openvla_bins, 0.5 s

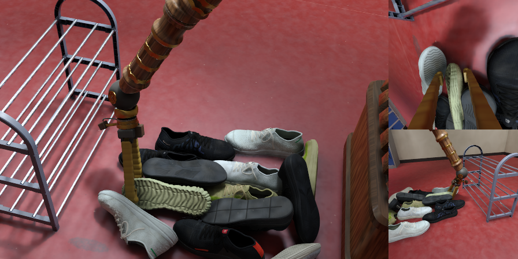R -190 200 1526, 7 96 27, 16 -28 95, 72. Camera 1277, 4 -70 -71

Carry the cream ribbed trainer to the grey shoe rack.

128 128 128 128 128 129 58
